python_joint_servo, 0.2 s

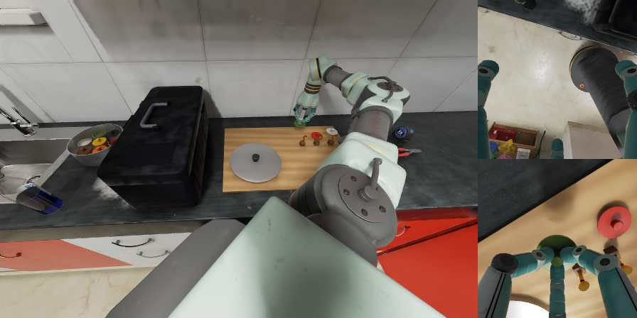R joints 102 91 -103 62 -124 108 -49, 292 -749 91, 0 0 -100, -96 27 0, 10, tips 0 -13 145, 11 6 146, -11 6 145. L joints 135 22 -113 62 -102 135 -104, 521 191 435, 0 0 -100, 0 -100 0, 142, tips 0 82 147, 71 -41 147, -71 -41 147. Torso joints 352. Base. Head -48 48. Camera 78 -62 545, 45 -50 -75, -74 -67 0
right.servo_j([1.782, 1.595, -1.796, 1.074, -2.170, 1.882, -0.852])
right.gripper.move(0.010)
right.move_thumb(0.000, -0.013, 0.145)
right.move_index(0.011, 0.006, 0.146)
right.move_middle(-0.011, 0.006, 0.145)
left.servo_j([2.364, 0.390, -1.977, 1.081, -1.786, 2.364, -1.817])
left.gripper.move(0.142)
left.move_thumb(0.000, 0.082, 0.147)
left.move_index(0.071, -0.041, 0.147)
left.move_middle(-0.071, -0.041, 0.147)
torso.move(0.352)
base.move(0.000, 0.000, 0.000)
head.move(-0.836, 0.837)

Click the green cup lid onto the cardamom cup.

right.servo_j([1.838, 1.641, -1.681, 1.316, -2.358, 2.120, -0.726])
right.gripper.move(0.000)
right.move_thumb(0.000, -0.002, 0.140)
right.move_index(-0.005, -0.003, 0.136)
right.move_middle(0.005, -0.003, 0.136)
